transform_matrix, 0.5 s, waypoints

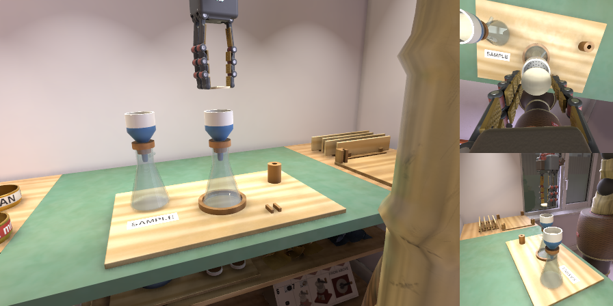R 493 342 314, 1 0 -100, 59 -81 0, 54. Camera -109 263 310, 96 9 -26, 8 -100 -3
matrix: 0.806 0.592 0.008 0.493 0.592 -0.806 0.004 0.342 0.009 0.002 -1.000 0.314; gripper: 0.054

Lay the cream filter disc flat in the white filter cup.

matrix: 0.806 0.592 0.007 0.493 0.592 -0.806 0.001 0.342 0.006 0.003 -1.000 0.289; gripper: 0.052
